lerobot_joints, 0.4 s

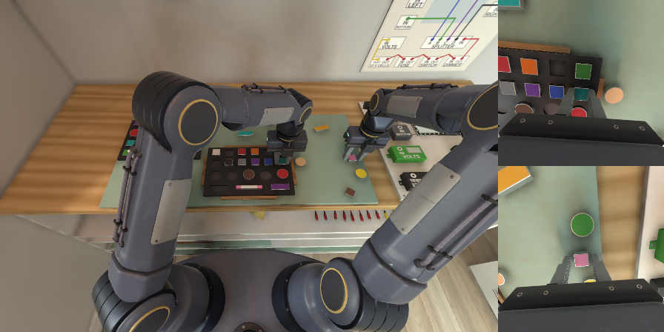R joints 6 27 -13 96 -17 53 -4, 462 -355 27, 0 0 -100, -6 -100 0, 38. L joints -43 55 -3 78 -14 61 49, 447 -116 32, 0 0 -100, 0 -100 0, 25. Torso joints 410. Base. Head -1 56. Camera 44 -3 611, 55 -1 -83, -1 -100 0
{"right_j1.pos": 6.2, "right_j2.pos": 26.7, "right_j3.pos": -12.6, "right_j4.pos": 95.6, "right_j5.pos": -16.7, "right_j6.pos": 53.0, "right_j7.pos": -4.4, "right_grip.pos": 35, "left_j1.pos": -42.6, "left_j2.pos": 55.1, "left_j3.pos": -3.3, "left_j4.pos": 77.6, "left_j5.pos": -14.3, "left_j6.pos": 61.1, "left_j7.pos": 48.9, "left_grip.pos": 23, "t1.pos": 409.5, "forward.pos": 0.0, "left.pos": 0.0, "turn_left.pos": 0.0, "pan.pos": -0.8, "tilt.pos": 56.5}

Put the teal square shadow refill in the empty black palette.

{"right_j1.pos": 6.3, "right_j2.pos": 26.8, "right_j3.pos": -12.6, "right_j4.pos": 95.4, "right_j5.pos": -16.7, "right_j6.pos": 53.2, "right_j7.pos": -4.4, "right_grip.pos": 16, "left_j1.pos": -42.5, "left_j2.pos": 55.4, "left_j3.pos": -3.3, "left_j4.pos": 77.6, "left_j5.pos": -14.3, "left_j6.pos": 60.9, "left_j7.pos": 49.0, "left_grip.pos": 36, "t1.pos": 409.5, "forward.pos": 0.1, "left.pos": 0.0, "turn_left.pos": 0.0, "pan.pos": -0.7, "tilt.pos": 56.4}
